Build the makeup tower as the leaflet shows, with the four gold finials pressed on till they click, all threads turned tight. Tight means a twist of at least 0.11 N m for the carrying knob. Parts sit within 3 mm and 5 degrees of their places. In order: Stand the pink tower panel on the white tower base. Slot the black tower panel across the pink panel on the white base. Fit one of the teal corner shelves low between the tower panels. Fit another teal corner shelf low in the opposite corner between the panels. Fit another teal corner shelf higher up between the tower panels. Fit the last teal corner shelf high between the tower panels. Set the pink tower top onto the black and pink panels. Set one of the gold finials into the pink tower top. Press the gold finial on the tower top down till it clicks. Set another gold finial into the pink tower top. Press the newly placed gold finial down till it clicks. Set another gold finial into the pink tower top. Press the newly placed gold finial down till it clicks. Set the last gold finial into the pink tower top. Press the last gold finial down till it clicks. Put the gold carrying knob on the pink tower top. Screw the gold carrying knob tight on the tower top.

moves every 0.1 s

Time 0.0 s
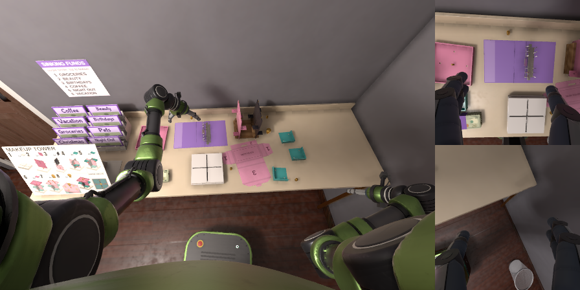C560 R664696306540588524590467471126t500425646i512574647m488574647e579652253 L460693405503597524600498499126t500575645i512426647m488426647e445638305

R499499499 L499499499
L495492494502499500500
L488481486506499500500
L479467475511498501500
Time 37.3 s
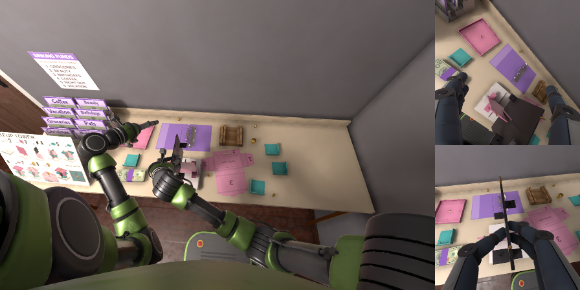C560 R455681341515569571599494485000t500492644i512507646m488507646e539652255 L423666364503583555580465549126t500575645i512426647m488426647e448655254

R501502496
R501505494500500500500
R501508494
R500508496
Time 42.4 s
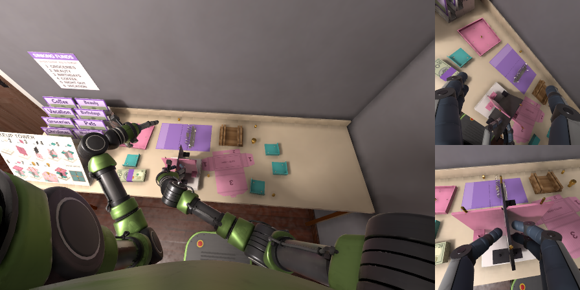C560 R455706341515569571599494486019t500481645i512518646m488517646e538652256 L423666364503583555580465549126t500575645i512426647m488426647e448655254

Rt500495501
Ri500502500
hold
hold
R500487492
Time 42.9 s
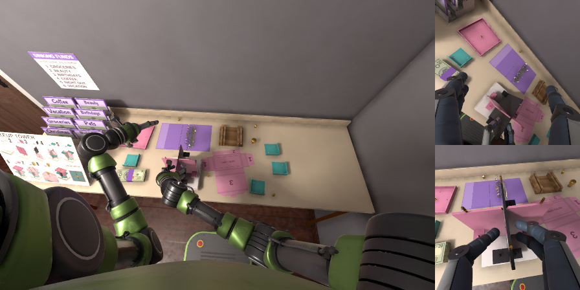C560 R455706341515569571599494486025t500478646i512521646m488521646e538652256 L423666364503583555580465549126t500575645i512426647m488426647e448655254

R500474486
R508462482499500501500
R519460484498500501500t500499500i500501500m500501500
R540470495496500501500
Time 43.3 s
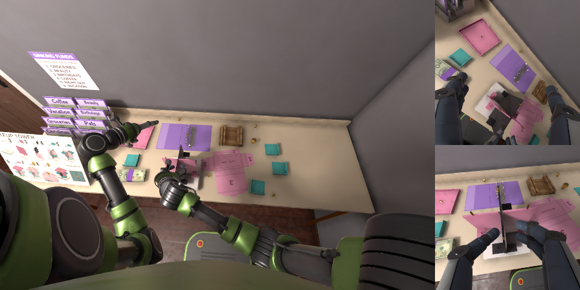C560 R458695336514570570599494486026t500478646i512521646m488521646e542653253 L423666364503583555580465549126t500575645i512426647m488426647e448655254

R557484508495500501500t500499500m500502500
R569496517494500501500t500499500m500501500
R573501521493499502500t500499500i500501500m500501500
R573503522493499502500
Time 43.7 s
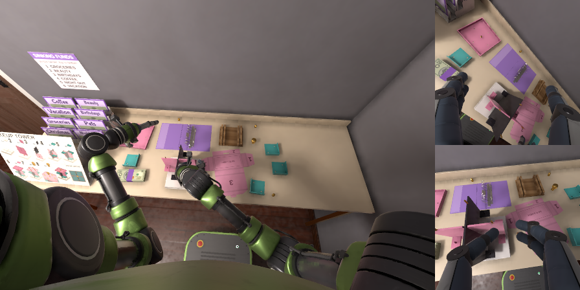C560 R480693342512576564599495487028t500477646i512522647m488522646e554655248 L423666364503583555580465549126t500575645i512426647m488426647e447655254

R573503522493499502500t500499500i500501500m500501500
R573503521493499501500i500501500
R573503521493499501500t500499500i500501500m500501500
R573503521493499501500m500501500
